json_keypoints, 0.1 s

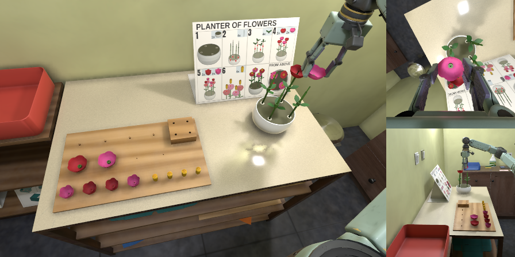R 767 -119 265, 0 0 -100, 3 100 0, 51. Base. Camera 229 197 629, 59 3 -81, 13 -99 6
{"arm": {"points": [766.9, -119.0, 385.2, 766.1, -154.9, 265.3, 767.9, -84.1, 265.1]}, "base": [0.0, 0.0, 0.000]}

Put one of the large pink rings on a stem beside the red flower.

{"arm": {"points": [756.6, -119.1, 381.2, 755.0, -151.6, 261.2, 756.7, -86.5, 261.2]}}
